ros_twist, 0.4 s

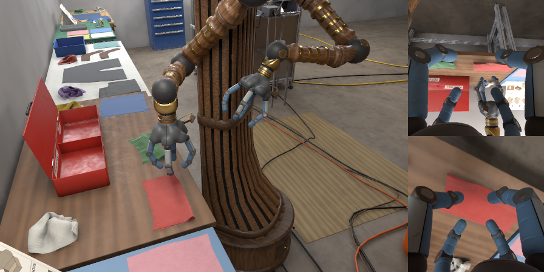R -81 -587 961, 0 0 -100, 45 -90 0, 67, tips 0 -44 178, 43 0 178, 0 43 178, -42 0 178. L 58 -293 1049, -36 -45 -82, 91 1 -41, 100, tips 0 60 179, 60 0 179, 0 -59 179, -59 0 179. Base. Camera 443 -1317 1599, -41 76 -51, 89 45 -3

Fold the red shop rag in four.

right_twist: {linear: {x: -0.011, y: 0.012, z: -0.014}, angular: {x: 0.00, y: 0.01, z: -0.12}}
right_gripper: {position: 0.069}
right_thumb: {thumb_x: 0.000, thumb_y: -0.010, thumb_z: 0.004}
right_index: {index_x: 0.017, index_y: 0.000, index_z: 0.005}
right_middle: {middle_x: 0.000, middle_y: 0.013, middle_z: 0.004}
right_ring: {ring_x: -0.018, ring_y: 0.000, ring_z: 0.005}
left_twist: {linear: {x: 0.000, y: 0.000, z: 0.000}, angular: {x: 0.00, y: 0.00, z: 0.00}}
left_gripper: {position: 0.100}
left_thumb: {thumb_x: 0.000, thumb_y: 0.000, thumb_z: 0.000}
left_index: {index_x: 0.000, index_y: 0.000, index_z: 0.000}
left_middle: {middle_x: 0.000, middle_y: 0.000, middle_z: 0.000}
left_ring: {ring_x: 0.000, ring_y: 0.000, ring_z: 0.000}
cmd_vel: {linear: {x: 0.000, y: 0.000}, angular: {z: 0.000}}
